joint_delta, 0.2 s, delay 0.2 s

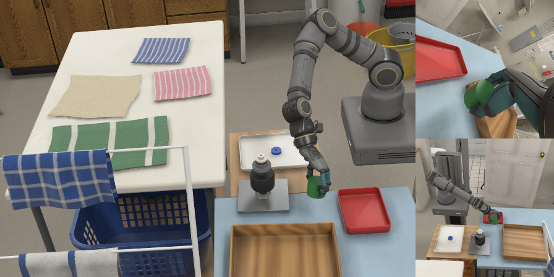R joints 7 48 68 101 -9 33 -73, 316 403 117, 11 16 -98, -48 87 9, 43, tips 13 10 104, 18 66 105, 3 65 105. Torso joints 575. Base. Camera 467 1647 1221, 8 -80 -59, -99 -3 -10

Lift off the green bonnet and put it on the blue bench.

R375563363441480492583485t502529493i498482496m501489497 B500500500
